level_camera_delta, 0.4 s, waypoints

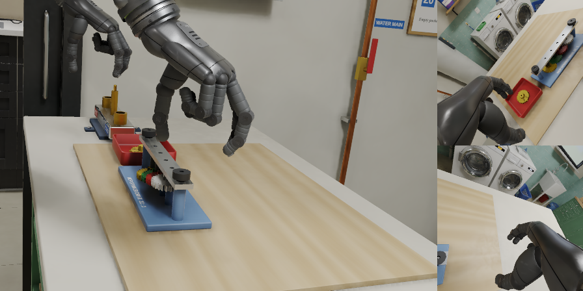R -8 173 628, 0 100 0, 97 0 -23, 70, tips 15 4 124, 24 89 125, 6 89 125, -10 41 66, -22 39 60. L -223 172 1053, 1 100 0, -100 1 3, 70, tips 15 -4 124, 24 -89 125, 6 -89 125, -10 -40 66, -22 -39 60. Base. Camera 355, 3 28 96, 99 -10 0

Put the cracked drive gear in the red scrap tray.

R500500500500500500500t500500500i500500500m500500500r500500500l500500500 L479501498500500501501t500500500i500500500m500500499r500500500l500500500 B500500500
